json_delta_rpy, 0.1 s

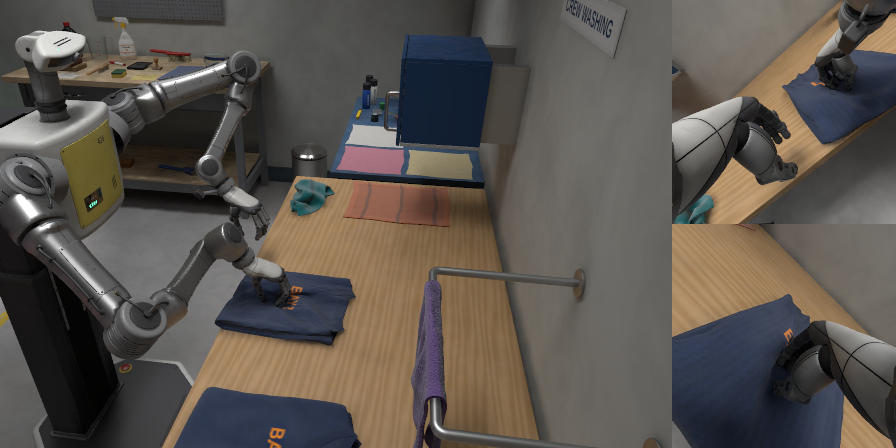R 564 3 823, 0 0 -100, 98 20 0, 23, tips 16 32 134, 25 71 135, 6 72 135, -11 68 132. L 455 195 907, 7 -1 -100, -99 15 -7, 40, tips 14 -23 134, 25 -79 136, 6 -79 135, -11 -79 131. Base. Camera 885 -1125 1749, -11 85 -51, 99 13 1

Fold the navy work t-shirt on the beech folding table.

{"right": {"position": {"x": -1.1, "y": 0.1, "z": 0.1}, "ring": {"ring_x": 0.0, "ring_y": -1.1, "ring_z": 0.0}}}
